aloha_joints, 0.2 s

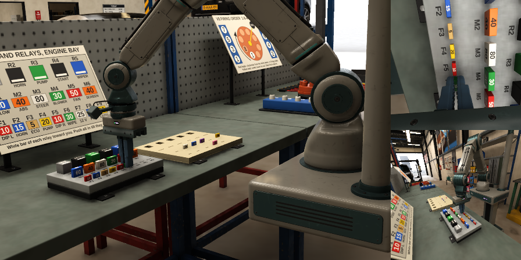R joints -20 36 7 102 -6 43 -59, 525 221 903, -1 0 -100, 100 -2 -1, 4. Torso joints 524. Base. Camera -342 1062 1247, 59 -78 -22, -80 -60 -4
[-0.354, 0.627, 0.117, 1.779, -0.099, 0.750, -1.030, 0.04, 0.524, 0.000, 0.000, 0.000]

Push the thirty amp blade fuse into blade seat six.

[-0.355, 0.625, 0.117, 1.777, -0.098, 0.754, -1.030, 0.19, 0.524, 0.000, 0.000, 0.000]
